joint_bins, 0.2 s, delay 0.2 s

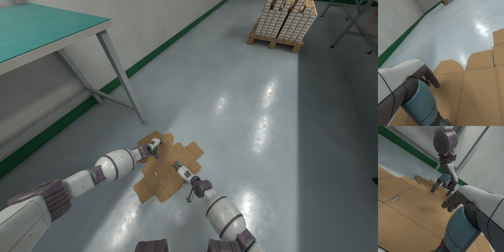R joints 37 12 -34 82 38 -12 -37, 566 59 43, 28 23 -93, 70 62 36, 119, tips 23 -16 151, 30 129 154, 6 130 154. L joints 73 36 -69 65 5 -19 58, 769 254 27, 7 -1 -100, -97 24 -7, 60, tips 19 -4 154, 21 -113 155, 8 -54 93. Torso joints 88. Base. Head 0 55. Camera 319 0 997, 57 0 -82, 0 -100 0

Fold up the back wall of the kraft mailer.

128 128 128 128 128 128 128 235 128 128 128 128 128 128 128 128 128 128 128 128 128 128 128 128 143 129 128 128 128 128 128 128 128 128 128 128 128 128 128 128
